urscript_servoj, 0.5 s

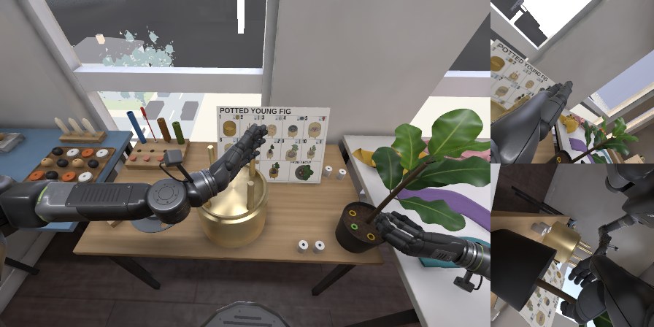R joints 82 90 -129 98 -161 -57 133, 362 -363 180, 91 38 -18, -39 92 0, 40, tips 14 20 124, 20 74 125, 4 74 126, -12 74 121, -28 76 110. L joints 69 48 -92 131 148 30 10, 385 -42 367, -2 -100 0, -100 2 0, 30, tips 55 -104 74, 26 -144 97, 5 -153 102, -17 -145 98, -40 -123 85. Torso joints 314. Base. Head 3 46. Camera 83 2 684, 67 4 -74, 5 -100 0
servoj([1.4233, 1.5719, -2.2522, 1.7035, -2.8067, -1.0001, 2.3167]) # right
rq_move(150) # right
set_thumb([0.014, 0.020, 0.124]) # right
set_index([0.020, 0.074, 0.125]) # right
set_middle([0.004, 0.074, 0.126]) # right
set_ring([-0.012, 0.074, 0.121]) # right
set_little([-0.028, 0.076, 0.110]) # right
servoj([1.2049, 0.8367, -1.6144, 2.2779, 2.5748, 0.5301, 0.1683]) # left
rq_move(176) # left
set_thumb([0.055, -0.104, 0.074]) # left
set_index([0.026, -0.144, 0.097]) # left
set_middle([0.005, -0.153, 0.102]) # left
set_ring([-0.017, -0.145, 0.098]) # left
set_little([-0.040, -0.123, 0.085]) # left
set_torso([0.314])
set_base([0.000, 0.000, 0.0000])
set_head([0.0516, 0.8035])

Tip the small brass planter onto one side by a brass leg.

servoj([0.9755, 1.6625, -1.7964, 1.8223, -2.8744, -0.9569, 2.3630]) # right
servoj([1.1994, 0.8378, -1.6088, 2.2782, 2.5779, 0.5283, 0.1628]) # left
set_base([0.000, 0.000, -0.0005])
